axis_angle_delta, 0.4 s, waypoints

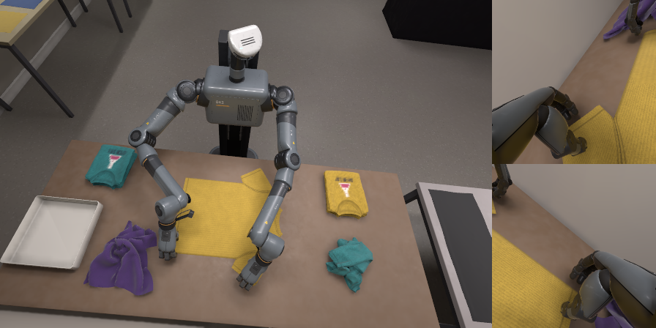R 704 -212 37, 1 0 -100, 100 -4 1, 45, tips 17 16 124, 26 77 125, 6 79 124, -15 79 121. L 789 100 33, 0 -2 -100, -83 56 -1, 44, tips 17 -17 124, 26 -77 125, 6 -78 125, -15 -78 121. Base. Camera 872 21 1085, -49 5 -87, -4 100 7

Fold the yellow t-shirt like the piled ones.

right position: 0.0 0.1 -0.7; gripper: 4.5; thumb: 0.0 0.0 0.0; index: 0.0 -0.1 0.0; middle: 0.0 0.0 0.0; ring: 0.0 0.1 0.0
left position: 0.0 0.0 -0.6; gripper: 4.6; thumb: 0.0 0.2 0.0; index: 0.0 -0.1 0.0; middle: 0.0 0.0 0.0; ring: 0.0 0.0 0.0
